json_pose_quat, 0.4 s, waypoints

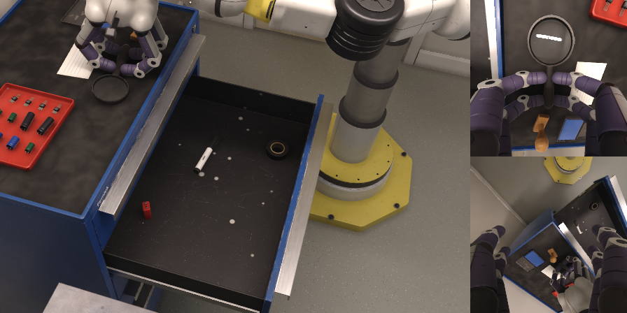R 581 -227 1083, 0 0 -100, -3 100 0, 202, tips 29 -117 235, 29 116 235, -29 116 235, -29 -116 235. L 842 -127 894, 10 -9 -99, 75 -65 14, 10, tips 29 19 209, 29 -16 209, -29 -22 209, -29 22 209. Camera 1182 769 1740, -38 -49 -79, -82 57 5
{"right": {"position": [0.581, -0.227, 1.083], "rotation": [0.000, -0.015, 1.000, 0.001], "gripper": 0.202, "thumb": [0.029, -0.117, 0.235], "index": [0.029, 0.116, 0.235], "middle": [-0.029, 0.116, 0.235], "ring": [-0.029, -0.116, 0.235]}, "left": {"position": [0.842, -0.127, 0.894], "rotation": [0.063, 0.907, 0.415, 0.026], "gripper": 0.010, "thumb": [0.029, 0.019, 0.209], "index": [0.029, -0.016, 0.209], "middle": [-0.029, -0.022, 0.209], "ring": [-0.029, 0.022, 0.209]}}

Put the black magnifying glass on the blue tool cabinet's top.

{"left": {"position": [0.841, -0.128, 0.891], "rotation": [0.064, 0.907, 0.415, 0.027], "gripper": 0.000, "thumb": [0.029, 0.004, 0.200], "index": [0.029, 0.006, 0.195], "middle": [-0.029, 0.002, 0.196], "ring": [-0.029, -0.003, 0.195]}}
